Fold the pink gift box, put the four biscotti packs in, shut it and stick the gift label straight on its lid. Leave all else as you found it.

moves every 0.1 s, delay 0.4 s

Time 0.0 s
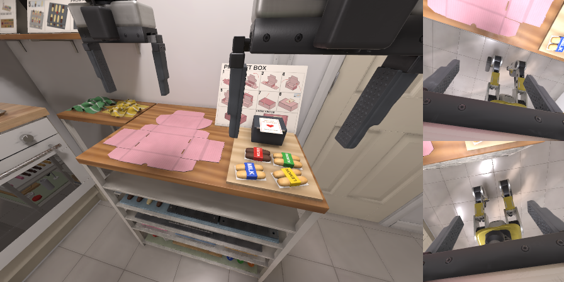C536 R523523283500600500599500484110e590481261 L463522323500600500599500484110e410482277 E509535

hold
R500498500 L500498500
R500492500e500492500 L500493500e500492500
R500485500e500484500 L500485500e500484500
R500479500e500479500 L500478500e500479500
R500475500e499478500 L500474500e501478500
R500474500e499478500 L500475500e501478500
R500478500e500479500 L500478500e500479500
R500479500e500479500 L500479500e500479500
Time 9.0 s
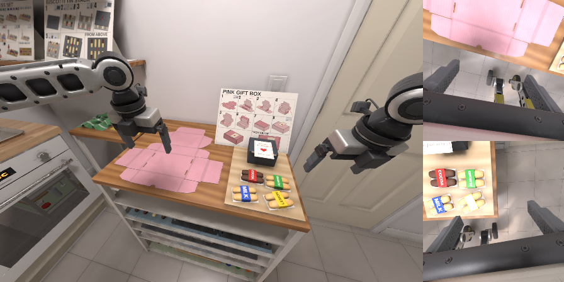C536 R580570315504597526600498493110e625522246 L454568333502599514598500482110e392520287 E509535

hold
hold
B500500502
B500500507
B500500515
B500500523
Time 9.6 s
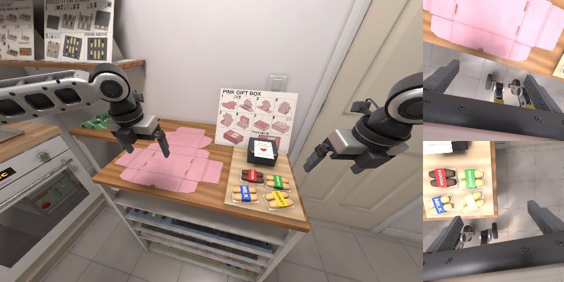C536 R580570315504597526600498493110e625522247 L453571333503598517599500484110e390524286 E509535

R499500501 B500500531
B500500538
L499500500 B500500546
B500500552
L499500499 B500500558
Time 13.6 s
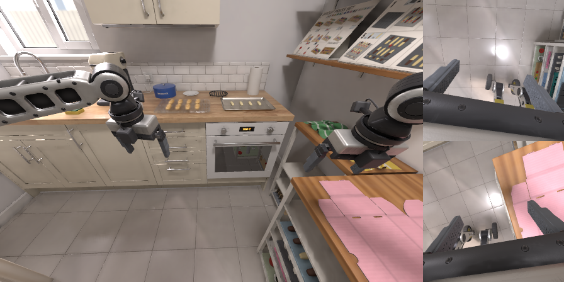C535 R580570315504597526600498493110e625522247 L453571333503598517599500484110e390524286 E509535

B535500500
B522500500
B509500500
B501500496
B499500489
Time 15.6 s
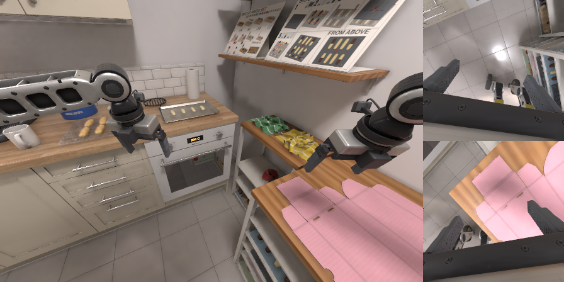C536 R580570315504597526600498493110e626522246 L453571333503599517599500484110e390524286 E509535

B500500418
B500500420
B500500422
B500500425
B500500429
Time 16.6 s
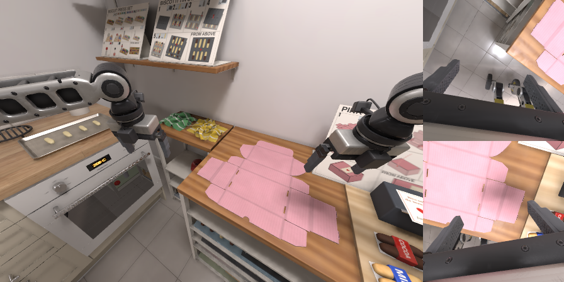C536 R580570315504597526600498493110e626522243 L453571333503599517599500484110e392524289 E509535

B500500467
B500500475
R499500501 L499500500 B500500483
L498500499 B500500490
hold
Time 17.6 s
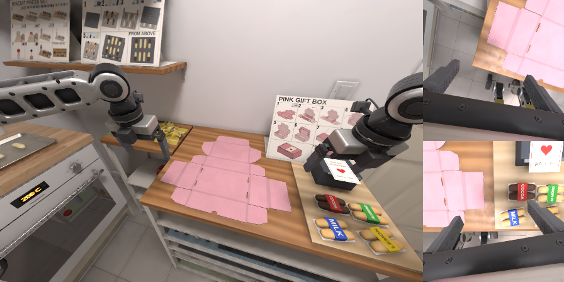C536 R580570315504597526600498493110e625522247 L453571333503598517599500484110e390524286 E509535

E470510
E443519
E427524
E433523
E457515
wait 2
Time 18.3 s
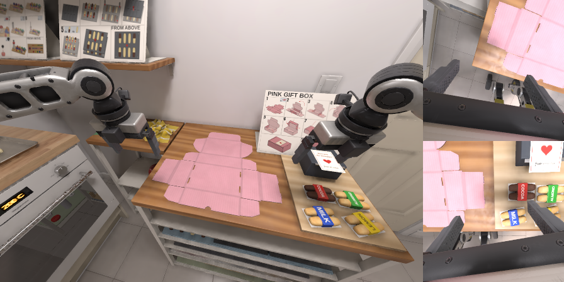C537 R571569323501597526600498503110e623521259 L442570328501598517600500494110e385523275 E504537

hold
hold
hold
hold
R489512494497502500460 L506512500498501499460
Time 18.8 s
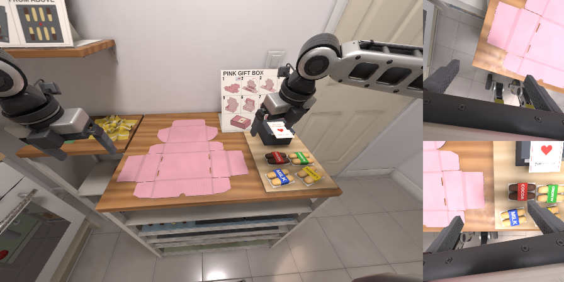C542 R547568337495597526596498526110e612520287 L421569312497598517599500517110e377522247 E490542

R476525487495504501500 L513525501497502498500
R468534483493505501500 L516533502496503498500
R466537482492506501500 L517535502495503498500
R465538481492506501500 L518537501495503498500
R465538481492506501500e472510523 L519537502495504497500
R465537481492505501500e472511521 L519536502495504497500
R466535481492505502500 L517533501496503497500e509510516
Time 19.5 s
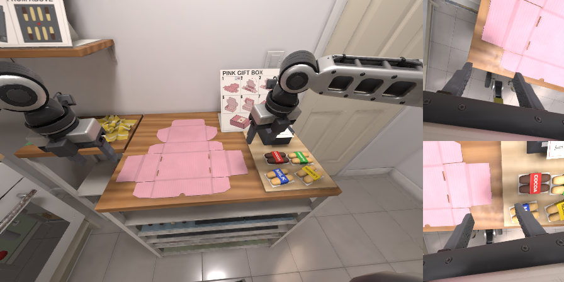C542 R538576333495598519598500522070e607521293 L425577313499599513599499515070e378524251 E490542

R471531484493505502500 L515529500496502498500
R477525487495504501500 L512524501497502499500
R487514492497502501500 L507514501
R495504498 L502504500500501499500
hold
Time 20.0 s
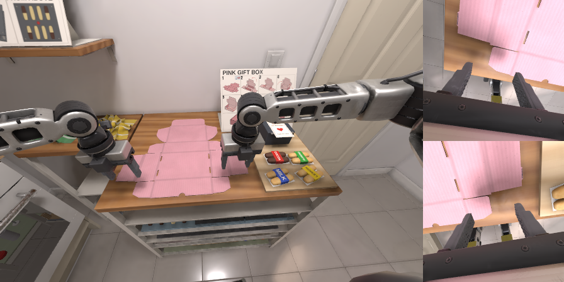C542 R519596322495600505599504511070e591527306 L435597313505600503600495509070e383530260 E490542

R500500500
R500501500 L500501500
R500509500 L501509500
R499517500 L501517500
R498522500 L501522501
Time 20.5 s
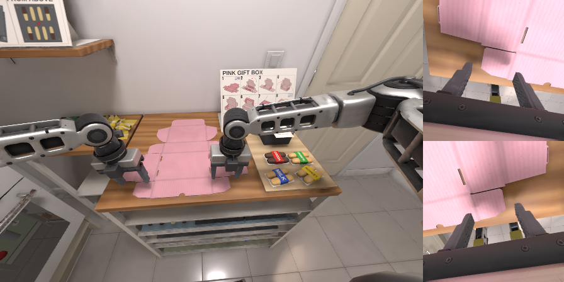C542 R513603319494600500600506507070e585532309 L438603314506600500600494507070e385533264 E490542

R497521501 L501521501
R498518500 L501518500
R499514500 L501514500
R500508500 L501508500
hold
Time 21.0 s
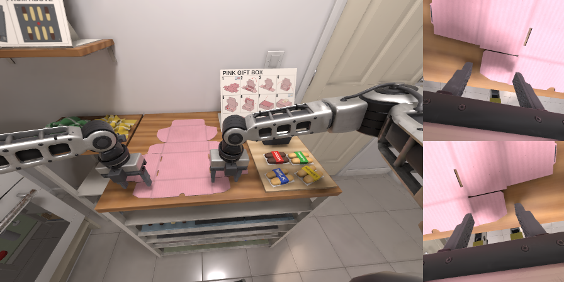C542 R512610319494600500600506507070e584535309 L439610314506600500600494507070e385536265 E490542

hold
R493502500 L507502500
R487500500 L513500501
R486499500 L514499501
R493499500 L508499500
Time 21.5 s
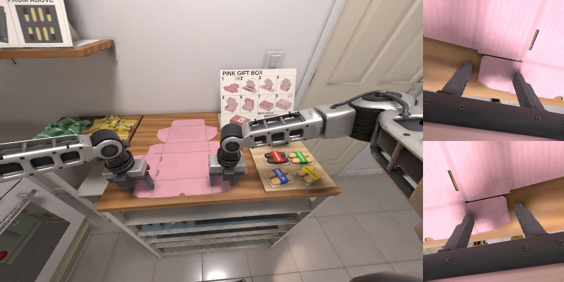C542 R511615319494600500600505507070e583538310 L439615314505600501600495507070e386539266 E490542

R495496499500500503500 L505496500500500497500e500497500
R495491499500500505500 L505492500500500495500e497494497
R494487500500499509500 L506487500501500492500
R494485500499499512500 L507485500501500488500
R492484499499500513500 L508485501501500487500
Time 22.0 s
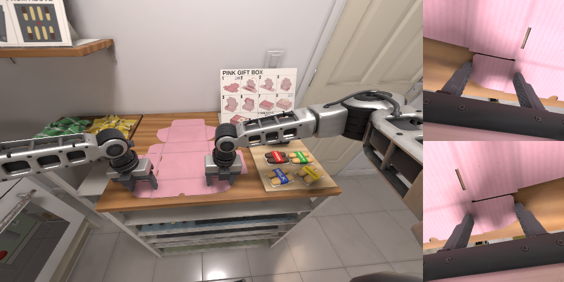C542 R509615319495600500600505507072e579538311 L442615314505600500600495507072e388539268 E490542

R492488499499500510500 L508489500501501490500
R498500500500500502500e500497500 L502500500500501498500
R504512500501499494500 L496512499500501506500
R505517500501500491500 L495518499500500509500
R504516500500500491500 L497516500499500509500
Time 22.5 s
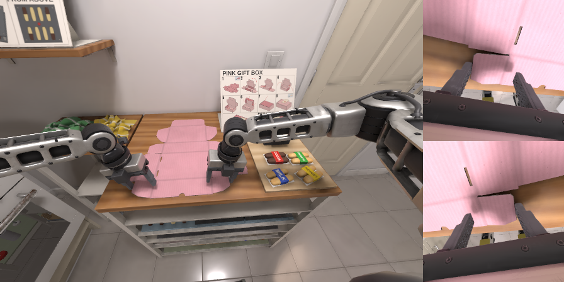C542 R508609319483598499598517507072e586537308 L442609314517598501598483508072e384537263 E490542

R498509500500500496500 L502509500
R494501500500500501500 L506501500500500499500
R494491499500500507500 L506491500501500493500
R493483499499500513500 L507483500501500487500
R491477499499500517500 L509478500501500483500
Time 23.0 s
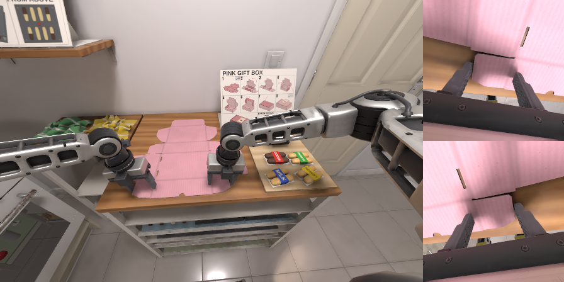C542 R509615319493600499599507507070e581538310 L441615314507600500600493506070e387539267 E490542

R488476499499500519500 L512477500502500481500
R485479498499499521500 L515480501502501480500
R486484498499499519500 L514484500501500481500
R493490495499498512500 L509490492501498488500
R499496490499496505500 L506496482501496495500
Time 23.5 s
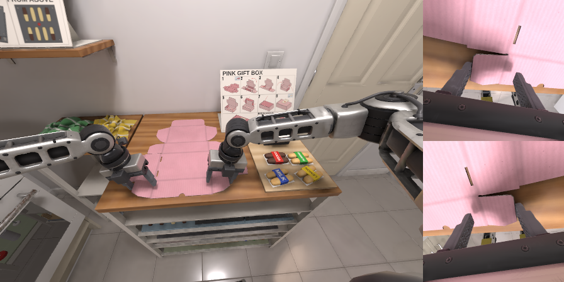C542 R507609319479598498597521506072e588537307 L443609314522598501597478507071e384538262 E490542

R502499486500494501500 L505499474500494499500
R502500485500493500500 L504500471500493500500e491494480
R502500486500493500500e503496499 L504500473500493500500
R501499488500494500500 L505499479500494500500
R493495491500497501500 L511496489500497499500
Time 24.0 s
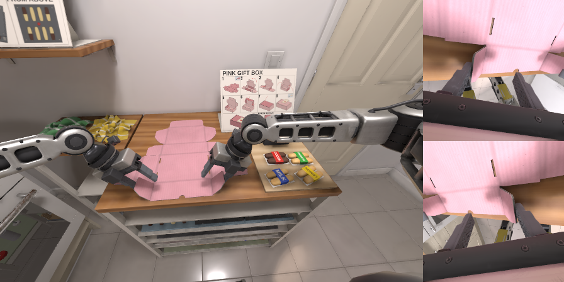C542 R503602316455589495589545509070e597539302 L449602310545589505589455509070e379539253 E490542

R484493494499499502490 L517493499500499498490
R480495496 L520495504
R480500496500500501467 L520500505500500499475
R483507497 L517507504
R487513497500500500480 L513513502500500500480
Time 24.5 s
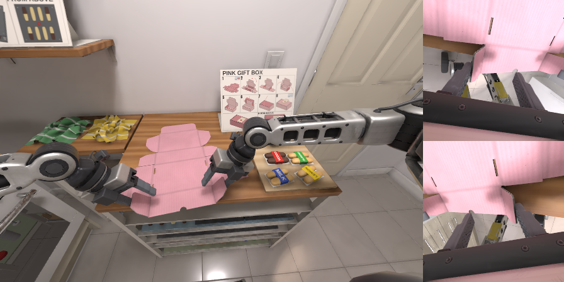C542 R503601309455589491587546518070e597538302 L452601299544589510587454518070e376537245 E490542

R491518498 L509518502
R493521499 L507520502
R494520498 L506519501
R495515499 L506515501
R498511499 L503511501
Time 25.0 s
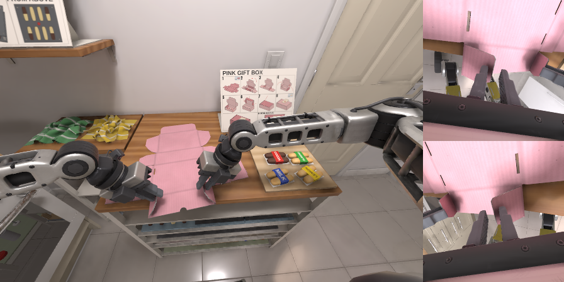C542 R493602307454588490586547518016e589540306 L461602300546588510587453518015e379540253 E490542

R498507500 L501507501
R499504500
L500502500
hold
hold
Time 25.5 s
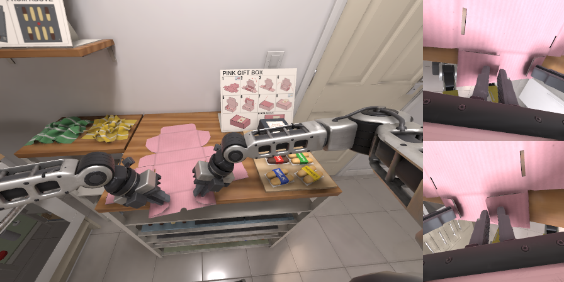C542 R490611307454588490586547519015e585545307 L465611301546588510586453518015e382544257 E490542

R506485502500500497500e504487501 L493484499499500503500
R514467505501500494500e505473502 L486466499498500506500
R519457513502500492500 L478457504498500508500e493473495
R521459521502500491540 L471459511498500509540
R521470537502500491540 L465470525498501509540
R519484548502500491540 L463485536498501509540
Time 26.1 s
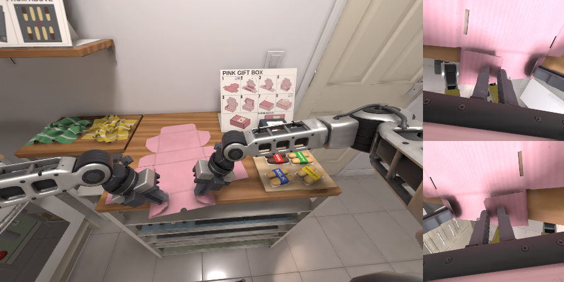C542 R492607307457590491588544519016e585544307 L463607301543590509588456519015e381543256 E490542

R512499554501500491525 L467500544498500509500
R506511555501500491500 L472511548498500509500
R503518555502500491500e469503512 L475518549498500509500e522501532
R501521554503500492500 L477521549498500509500
R500524551503500492500 L479523547499500509500
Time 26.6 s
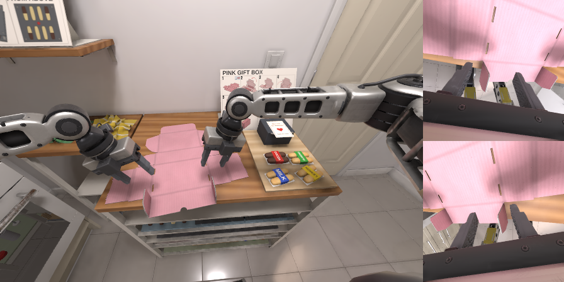C542 R502591325472596494594529520056e587531308 L446592313528596506594471520070e380532257 E490542

R500527546502500492500 L482527542499500508500
R498529529502500493500 L489530528500500507500
R498530512503500494500 L497530512500500506500
R498519502 L500519503
R499507500501500499500
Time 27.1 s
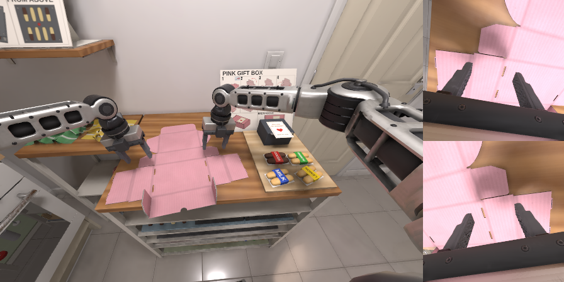C542 R503602354487599496597513520071e570534313 L433602339513599502597487520070e392535273 E490542

L500501500
hold
R500501500 L501502500
R498506500 L502506501
R496511499 L504511502
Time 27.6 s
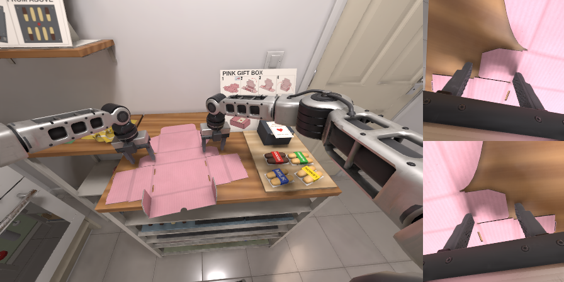C542 R503612359494600499598506521071e560540314 L432612344506600501598494520070e400540279 E490542

R492509498e492501500 L507508502
R491503498 L509503502e506498505
R491500499 L508500501
R495499500 L506499501
R496496499500500502500 L505496501501500498500
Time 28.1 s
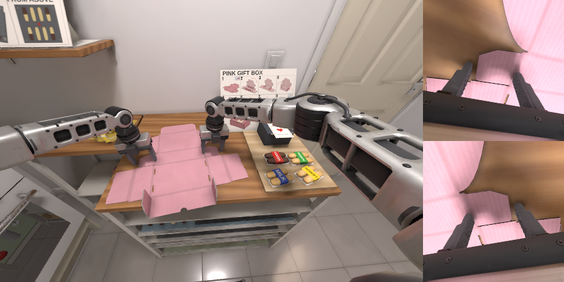C542 R502615359494600499598506521071e559541314 L433615344506600501598494520070e401541280 E490542

R496492498499500504500 L505492501501500496500
R495488498498500508500 L506488501502501492500
R493485498498500511500 L507485501502501489500
R492485498498499512500 L508485502502500488500
R492488498498499510500 L508489501502500490500
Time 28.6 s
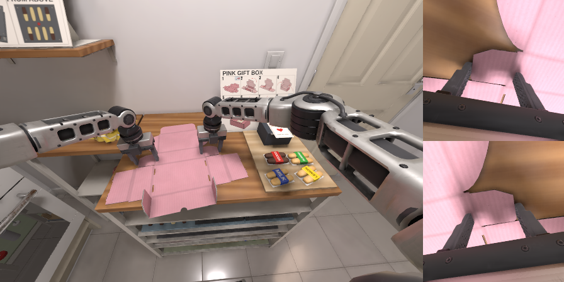C542 R500614358494600499598506520071e556541314 L434614345506600501598494521071e402540281 E490542

R498500499499500502500 L502501500501501498500
R504513500501500493500 L496512499499501506500
R505519501502500490500 L495518499498500510500
R503516501502500492500 L497516499498500509500
R499509499 L502509500
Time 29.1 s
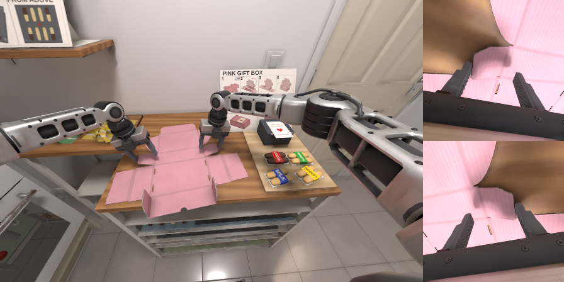C542 R499608359480598496596520520071e563540314 L435608345520598504596480521071e397540277 E490542

R494501498500500501500 L506501501500500499500
R494491499499500506500 L506491501502500493500
R493483499498500512500 L506483501503500488500
R491477498497499517500 L509477502503500484500
R489477497496499519500 L512477502504501481500
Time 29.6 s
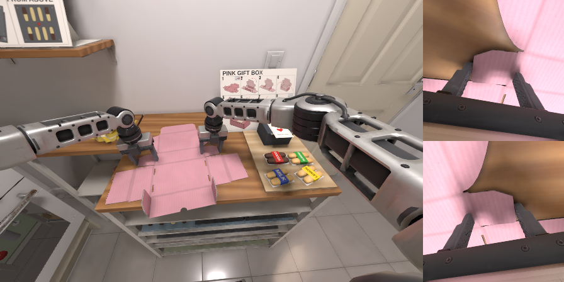C542 R500615358492600498598508520071e558542314 L434615345507600502598492520070e401541280 E490542

R486480496495500519500e518502497 L515480502504501480500e489503489
R484483496496500518500 L515484503504500481500e492503493
R482485497497500513500 L517486504503500487500
R481489496499500507490 L519488504501500494490
R479494496 L520493504
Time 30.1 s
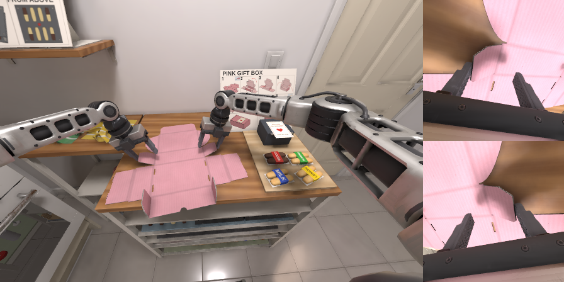C542 R497605358469595494593532519071e566542314 L437605345532595507593468519071e396541276 E490542

R480500496500500501474 L520499504500500499470
R484506497 L516507504
R488513497500500500480 L513513503501500500480
R491519498 L509519502
R492521498 L507521501
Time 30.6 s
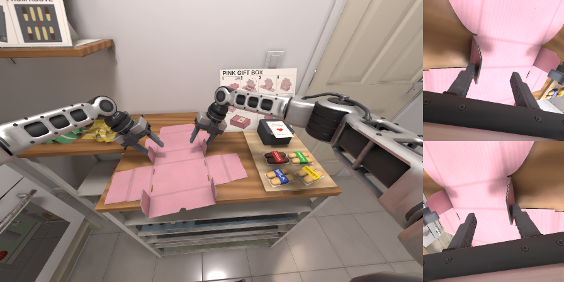C542 R487599356454588491586547518046e567542313 L447599347546588509587453518046e395542275 E490542

R494519499 L506519501
R496516499 L505516501
R498513500 L503512501
R498507500 L502507501
R499503500 L501503500
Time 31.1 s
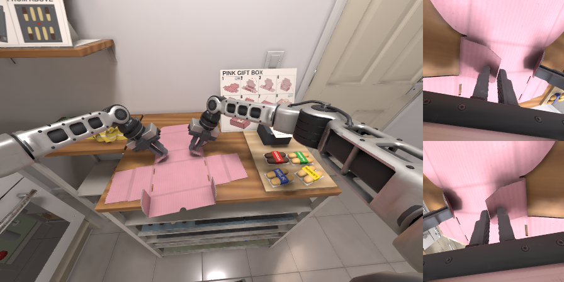C542 R481607354454588491586547518015e561546313 L453608349546588510586453518015e399546278 E490542

hold
L500502500
hold
R501499500 L499499500499500500500
R507483501500500497500e506483503 L493483499499500503500
R515464502501500493500e510471505 L485464495499500507500
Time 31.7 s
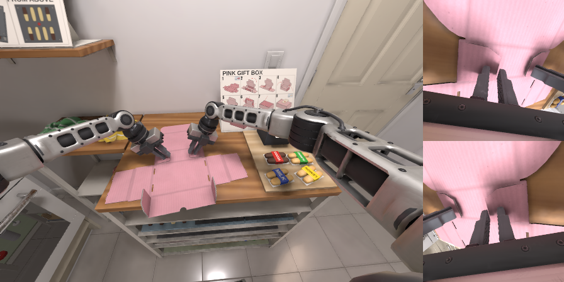C542 R480611354454588491586547518015e558549313 L454612349546588510587453518015e401548279 E490542

R525454494502500491500e522467503 L479455484498500509500
R534459483502500490540e533470499 L476459471497500510540
R542474474502500489540e539474495 L473474459497500511540
R548490470502500489540 L468490452498500511537
R554508476502500489519 L460508456497500510500e473491466
R557521485501500490500 L454520464497500510500
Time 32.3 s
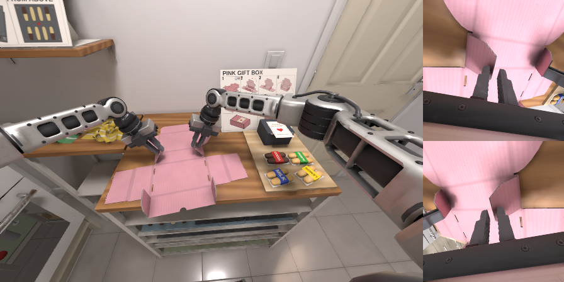C542 R486599353462592492590539519015e564539314 L449599346538592508590461519015e397540277 E490542

R557528491501500490500 L452528470497501510500
R552530493501499490500e526502487 L456530473497501509500
R533533495501499491500 L472533483498500508500
R512532498501500493500 L489533493498500507500
R502522500 L498522499499500504500
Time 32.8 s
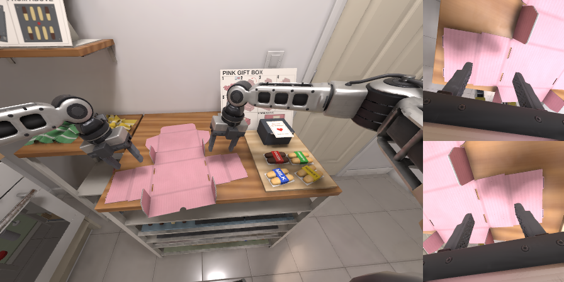C542 R512596342480598497596520520070e586532309 L430596324519598505596480520070e382532260 E490542

hold
hold
hold
hold
hold
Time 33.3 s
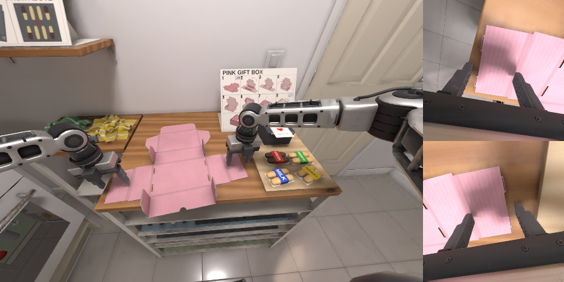C542 R527611339494600498598506520070e591535306 L417612316506600501598494520070e380537255 E490542

R497506500 L502506501
R493511500 L504511502
R491509499500500499500 L506509503
R492503498 L508503503
R493500498 L508500502
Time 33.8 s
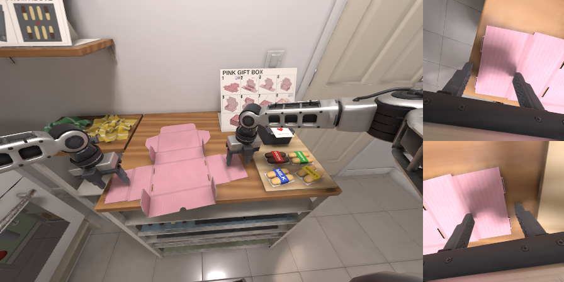C542 R527611339494600499598507520070e591535306 L417611316506600501598494520070e380537255 E490542

R496499499500500501500 L505499501
R496496499500500503500 L505496501500500498500
R496491499499500505500 L504491501501500496500
R495484499498500509500 L505484501502501491500
R494479499498500512500 L506479501503501487500
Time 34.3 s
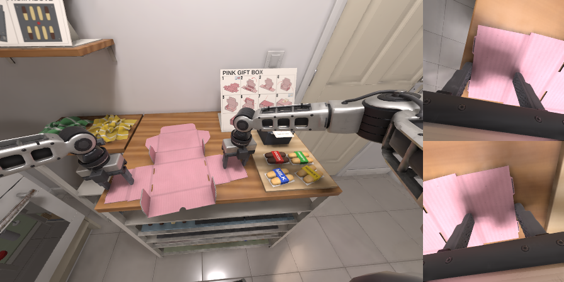C542 R524614339495600499598505520071e587537308 L419614317506600501598494521071e381538257 E490542

R492477498498499512500 L508478501503500488500e494492489
R489479498498499510500 L511479501502500490500
R488482498498500509500 L512482502502501492500
R489488498499500507500 L510488502501501493500
R501504500500500499500 L499504500500500501500
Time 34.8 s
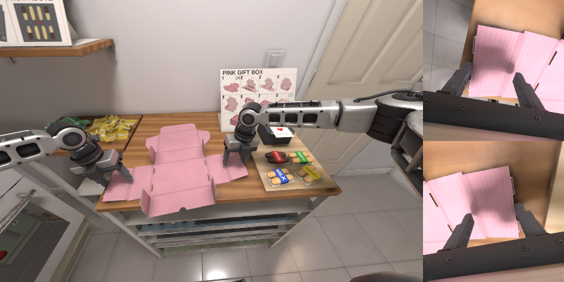C542 R524609339485599497597515519071e592536305 L420609317515599503597484520071e379537254 E490542

R512521502502500491500e493501504 L488521497498500510500
R513532503503500487500e487503507 L488533497497500513500
R508533502503500488500e483505509 L492534498497500512500
R500521500501500494500e488506506 L500521500
R493504499500500502500 L507504501501500498500
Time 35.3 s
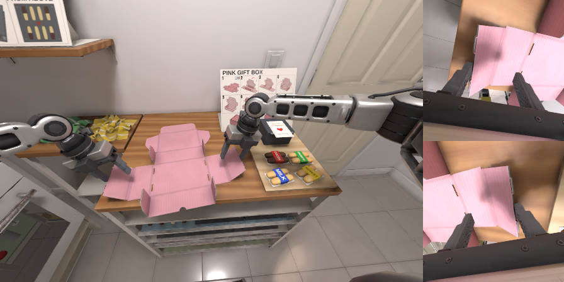C542 R522603339479598496596522519070e593535305 L421604318521598505596478520070e378535253 E490542

R490490498498500510500 L510490502503501490500
R490481497496499516500 L510481502503500484500
R487474497496499518500 L513473503504500482500
R484471496497500518500 L516470503504501482500
R482468495497500518500 L519468504504501482500
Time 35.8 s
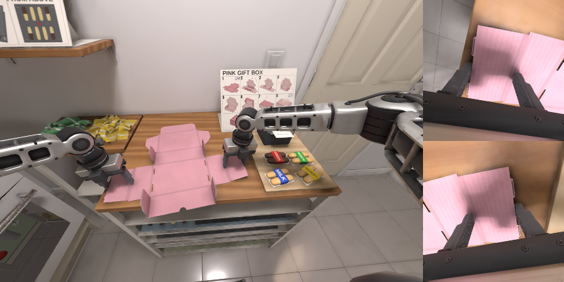C542 R524614339490600498598510520071e589538307 L420614317509600502597490521071e381538256 E490542

R482466496497500517500 L519467504504500483500
R478467496498500511500 L522467504502500489500
R473471494e488488509 L526470505
R468476493 L532477507
R465483493 L536483508e509491521
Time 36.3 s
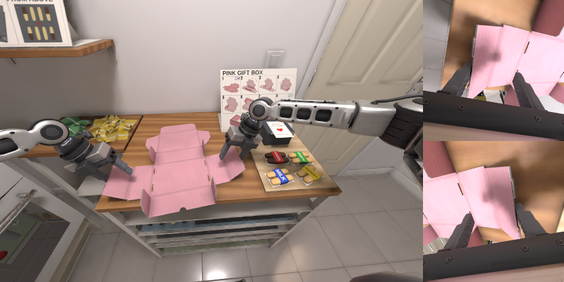C542 R518601338463592493591538519070e597537302 L425601318537592508590462519070e377537249 E490542

R463488493 L538488508e510493521
R463492493 L537491508
R465495493 L534495507
R472497494500500500500 L527498506501500500500
R497502500500500496500 L503502501500500503500
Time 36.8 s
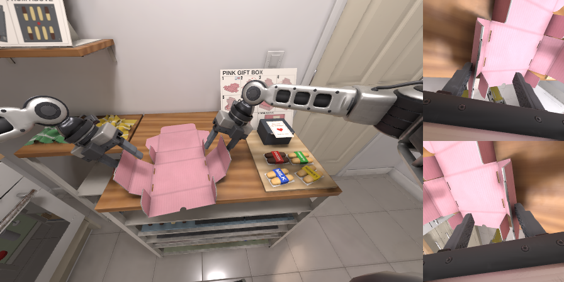C542 R503586335454588491587547518070e592533306 L440587322546588509587453518070e379533254 E490542

R524506505501500493500 L477506495499500507500
R538509508502500490500 L463509492498500510500
R540511508503500489500 L461511491497500512500e492495489
R539513508503500487500 L460513492497500513500e494495489
R539512508503500485500 L460512492497500514500e496494492
